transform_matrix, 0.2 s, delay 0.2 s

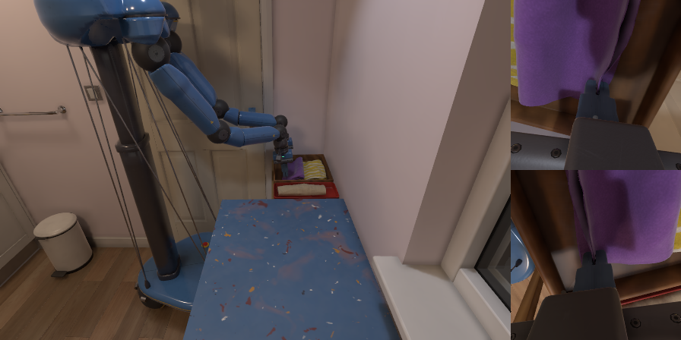R 566 -13 823, 14 -3 -99, 97 -21 14, 2. L 606 129 823, 14 -3 -99, -97 20 -14, 2. Base. Camera 264 -1160 1504, 11 87 -48, 99 -15 -5
right matrix: 0.211 0.968 0.138 0.566 0.977 -0.209 -0.029 -0.013 0.001 0.141 -0.990 0.823; gripper: 0.002
left matrix: -0.205 -0.969 0.135 0.606 -0.979 0.202 -0.031 0.129 0.003 -0.139 -0.990 0.823; gripper: 0.002
base: 0.000 0.000 0.000

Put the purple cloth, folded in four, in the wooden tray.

right matrix: 0.211 0.973 0.098 0.564 0.977 -0.210 -0.017 -0.013 0.004 0.099 -0.995 0.815; gripper: 0.003
left matrix: -0.205 -0.974 0.095 0.609 -0.979 0.204 -0.019 0.129 -0.001 -0.097 -0.995 0.813; gripper: 0.003
